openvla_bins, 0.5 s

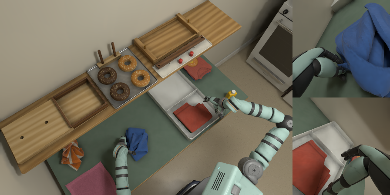R 397 54 1370, 1 45 90, -62 -70 35, 81, tips 13 -10 103, 18 89 104, 3 90 105. L -145 308 1479, 0 45 89, 9 89 -45, 0, tips 11 -45 102, 19 -51 106, 5 -29 100. Base. Camera 1473, -1 -45 -89

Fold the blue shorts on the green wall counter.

128 128 128 128 128 128 255 128 128 128 128 128 128 128 128 128 127 121 112 128 128 128 0 128 128 128 128 128 128 128 128 128 128 128 128
